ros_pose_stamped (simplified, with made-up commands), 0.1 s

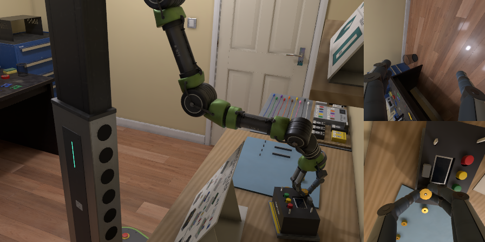R 253 -732 950, 0 1 -100, -79 61 1, 14, tips 0 -16 144, 12 15 146, -12 16 146. L 217 647 917, 54 41 -74, -62 -40 -67, 126, tips 0 75 145, 12 -74 147, -12 -74 147. Base. Camera -751 -1027 1620, 69 59 -41, 66 -75 3
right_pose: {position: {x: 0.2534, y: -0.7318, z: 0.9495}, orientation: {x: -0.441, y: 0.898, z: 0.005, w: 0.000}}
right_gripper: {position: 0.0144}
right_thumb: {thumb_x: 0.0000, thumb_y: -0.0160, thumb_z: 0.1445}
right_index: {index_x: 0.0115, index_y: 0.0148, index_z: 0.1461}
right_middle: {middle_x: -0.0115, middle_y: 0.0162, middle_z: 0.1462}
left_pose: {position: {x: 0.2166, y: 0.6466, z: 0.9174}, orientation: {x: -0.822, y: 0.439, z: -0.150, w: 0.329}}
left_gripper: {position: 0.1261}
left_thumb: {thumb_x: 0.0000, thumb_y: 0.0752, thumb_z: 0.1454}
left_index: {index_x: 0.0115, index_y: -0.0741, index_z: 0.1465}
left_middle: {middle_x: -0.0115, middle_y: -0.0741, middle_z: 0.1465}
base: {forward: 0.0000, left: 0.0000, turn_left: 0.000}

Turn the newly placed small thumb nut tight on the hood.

right_pose: {position: {x: 0.2540, y: -0.7324, z: 0.9518}, orientation: {x: -0.253, y: 0.967, z: 0.001, w: 0.001}}
right_gripper: {position: 0.0003}
right_thumb: {thumb_x: 0.0000, thumb_y: -0.0130, thumb_z: 0.1435}
right_index: {index_x: 0.0115, index_y: 0.0118, index_z: 0.1451}
right_middle: {middle_x: -0.0115, middle_y: 0.0132, middle_z: 0.1452}
